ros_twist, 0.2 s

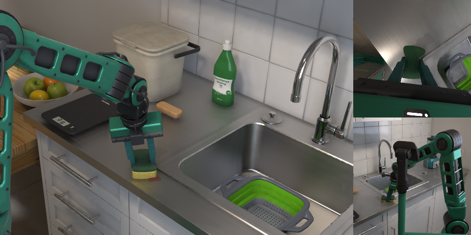R 551 360 23, 11 28 -95, 99 6 13, 41. Camera 592 -807 840, 3 86 -50, 100 -2 3

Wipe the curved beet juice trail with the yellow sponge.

twist: {linear: {x: 0.028, y: -0.074, z: 0.000}, angular: {x: 0.02, y: 0.02, z: 0.56}}
gripper: {position: 0.039}
